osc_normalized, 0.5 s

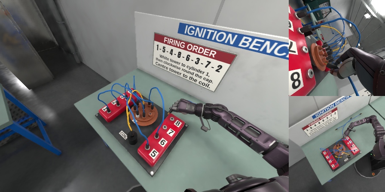R 451 -248 951, 61 34 -72, 19 81 55, 5, tips 15 27 104, 14 50 105, 5 38 52, -9 36 47, -18 35 43. Base. Camera 129 -21 1424, 68 -15 -72, -22 -98 0

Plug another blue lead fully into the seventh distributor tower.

[0.053, 0.318, 0.062, -0.360, -0.243, 0.375, 1.00, -0.009, 0.006, -0.002, -0.003, -0.008, -0.003, 0.000, 0.000, 0.000, 0.000, 0.000, 0.000, 0.000, 0.000, 0.000, 0.000, 0.000, 0.000]
